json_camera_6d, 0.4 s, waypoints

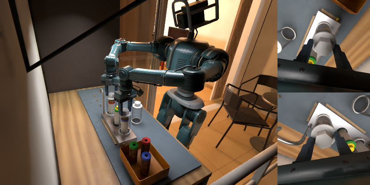R -168 12 1005, -6 90 44, 96 17 -22, 49. L -71 96 852, -6 89 44, -71 27 -65, 49. Base. Camera 671, 7 -89 -44
{"right": {"position": [-0.168, 0.012, 1.005], "rotation": [0.267, -0.408, 0.873, 0.962, 0.168, -0.215], "gripper": 0.049}, "left": {"position": [-0.071, 0.096, 0.852], "rotation": [0.700, 0.354, -0.620, -0.711, 0.272, -0.648], "gripper": 0.049}, "base": [0.000, 0.000, 0.000]}

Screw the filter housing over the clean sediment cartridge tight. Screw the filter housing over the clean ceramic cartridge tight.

{"right": {"position": [-0.168, 0.012, 1.006], "rotation": [-0.569, -0.388, 0.725, 0.821, -0.208, 0.532], "gripper": 0.049}, "left": {"position": [-0.071, 0.096, 0.851], "rotation": [0.995, 0.019, 0.103, 0.084, 0.444, -0.892], "gripper": 0.049}, "base": [-0.001, 0.000, 0.000]}
